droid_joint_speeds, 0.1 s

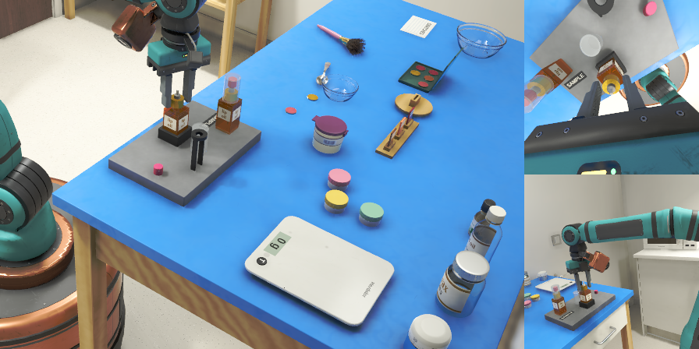R joints -19 -20 112 0 88 -142, 428 125 120, 0 0 -100, -33 -94 0, 36. Camera 1131 -772 845, -38 69 -62, 82 56 13

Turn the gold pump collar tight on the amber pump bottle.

[0.01, -0.01, 0.01, -0.01, -0.02, -0.40, 0.83]
